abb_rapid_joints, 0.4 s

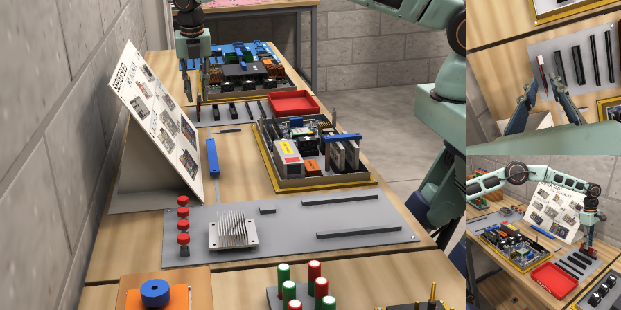R joints 24 63 -17 44 7 68 56, 616 -394 72, 0 -17 -98, -100 -1 0, 30. Torso joints 369. Base. Camera 633 1080 511, -7 -92 -40, -99 10 -6
MoveAbsJ [24.2,63.4,-17.3,44.1,7.4,68.4,55.7], vmax, fine, tool0;
g_MoveTo 30.0;
Set_torso [369.0];
Set_base [0.0,0.0,0.0];

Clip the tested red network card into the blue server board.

MoveAbsJ [24.5,64.8,-17.1,44.2,7.6,66.7,55.6], vmax, fine, tool0;
